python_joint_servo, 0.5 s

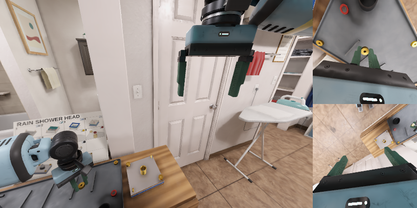R joints 154 21 -87 77 -52 115 -115, 418 -106 488, 0 0 -100, 0 100 0, 110. L joints 109 63 -94 113 86 -85 104, 444 319 86, 0 1 -100, -80 60 0, 22. Torso joints 453. Base. Camera 179 3 547, 93 3 -36, 3 -100 0
right.servo_j([2.687, 0.365, -1.525, 1.336, -0.914, 2.000, -2.006])
right.gripper.move(0.110)
left.servo_j([1.897, 1.098, -1.635, 1.976, 1.510, -1.492, 1.809])
left.gripper.move(0.022)
torso.move(0.453)
base.move(0.000, 0.000, 0.000)

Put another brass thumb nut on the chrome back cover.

right.servo_j([2.691, 0.365, -1.524, 1.335, -0.913, 2.001, -2.006])
left.servo_j([1.902, 0.711, -1.623, 1.922, 1.519, -1.510, 2.226])
left.gripper.move(0.000)
torso.move(0.452)
